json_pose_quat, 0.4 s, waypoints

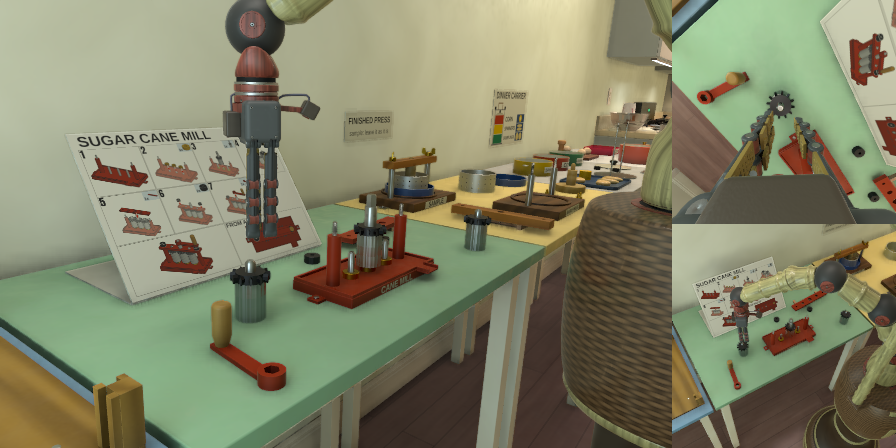R 520 485 156, 0 -1 -100, 89 -45 0, 33. Base. Camera -101 991 355, 65 -72 -25, -73 -68 3
{"arm": {"position": [0.520, 0.485, 0.156], "rotation": [0.005, 0.851, 0.525, -0.004], "gripper": 0.033}, "base": [0.000, 0.000, 0.000]}

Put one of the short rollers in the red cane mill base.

{"arm": {"position": [0.521, 0.500, 0.141], "rotation": [0.001, 0.851, 0.525, 0.001]}}
